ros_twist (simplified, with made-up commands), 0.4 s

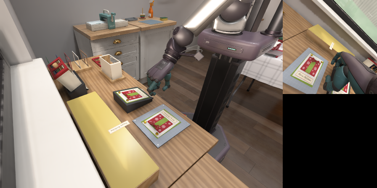R 503 4 128, 0 0 -100, 100 -2 0, 25, tips 16 19 107, 16 74 108, 6 44 74, -10 40 66, -22 39 60. Base. Camera 855 337 486, -49 -63 -60, -79 62 0

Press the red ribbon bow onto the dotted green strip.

twist: {linear: {x: -0.003, y: 0.023, z: -0.051}, angular: {x: 0.00, y: 0.00, z: 0.00}}
gripper: {position: 0.018}
thumb: {thumb_x: 0.003, thumb_y: 0.009, thumb_z: -0.001}
index: {index_x: 0.003, index_y: -0.013, index_z: 0.000}
middle: {middle_x: 0.000, middle_y: 0.000, middle_z: 0.000}
ring: {ring_x: 0.000, ring_y: 0.000, ring_z: 0.000}
little: {little_x: 0.000, little_y: 0.000, little_z: 0.000}
cmd_vel: {linear: {x: 0.000, y: 0.000}, angular: {z: 0.000}}
